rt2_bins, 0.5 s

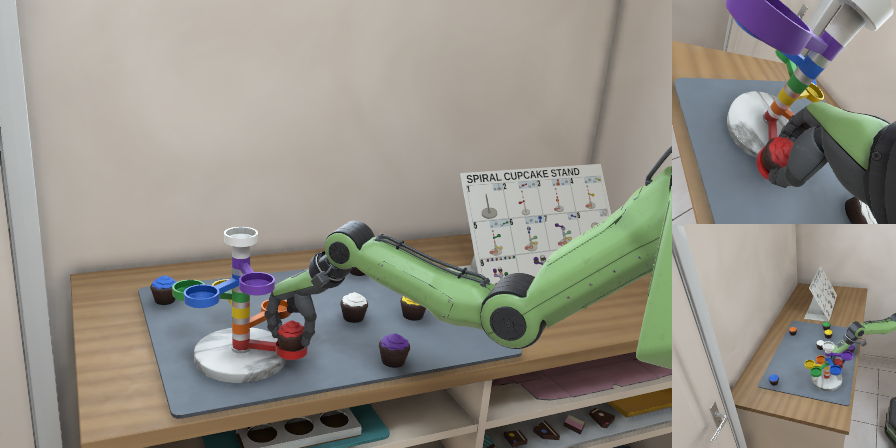R 683 -195 71, 0 0 -100, 99 -10 0, 44, tips 15 16 124, 24 74 126, 6 74 126, -10 42 59. Base. Camera 133 739 671, 42 -84 -34, -88 -46 5

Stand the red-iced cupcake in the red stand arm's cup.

0 128 128 128 128 128 128 110 128 119 128 128 136 128 128 137 129 128 128 128 128 128 128
